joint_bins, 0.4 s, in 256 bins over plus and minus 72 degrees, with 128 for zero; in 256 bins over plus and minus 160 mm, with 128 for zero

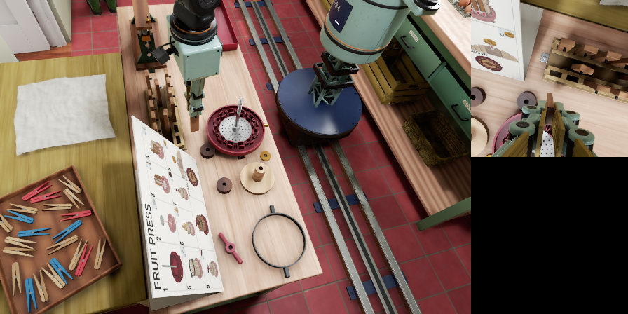R joints -30 51 86 0 43 22, 803 438 175, 1 0 -100, 13 -99 0, 9. Torso joints 143. Camera 889 944 816, -21 -45 -87, -96 25 11

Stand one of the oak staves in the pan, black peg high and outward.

127 125 134 128 126 186 1 128
